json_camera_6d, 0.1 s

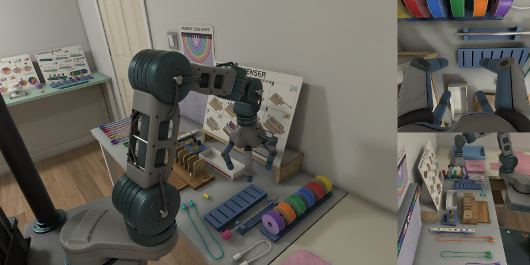R 163 106 837, 14 86 50, -98 4 20, 97, tips 0 -58 158, 58 0 158, 0 58 158, -58 0 158. Base. Camera 605, -9 -88 -46
{"arm": {"position": [0.163, 0.106, 0.837], "rotation": [-0.149, 0.516, -0.843, -0.980, 0.039, 0.197], "gripper": 0.097, "thumb": [0.000, -0.058, 0.158], "index": [0.058, 0.000, 0.158], "middle": [0.000, 0.058, 0.158], "ring": [-0.058, 0.000, 0.158]}, "base": [0.000, 0.000, 0.000]}

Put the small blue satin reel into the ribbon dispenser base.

{"arm": {"position": [0.223, 0.115, 0.810], "rotation": [-0.155, 0.528, -0.835, -0.975, 0.055, 0.216], "gripper": 0.097, "thumb": [0.000, -0.058, 0.158], "index": [0.059, 0.000, 0.158], "middle": [0.000, 0.058, 0.158], "ring": [-0.059, 0.000, 0.158]}, "base": [0.000, 0.000, 0.000]}
